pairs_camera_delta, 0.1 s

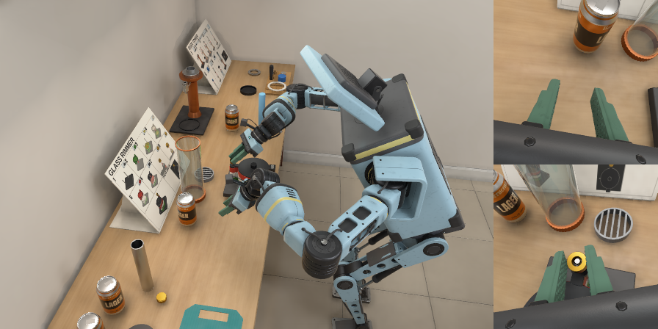R -53 -24 1632, -74 63 25, -26 -61 75, 23. L -74 148 1421, -63 47 62, 28 -61 74, 38. Base. Camera 1146, 0 -78 -63

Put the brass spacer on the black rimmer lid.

R: position x=+0 y=+5 z=+4 grip=-23 | base forward=+0 left=+0 turn_left=+0.0
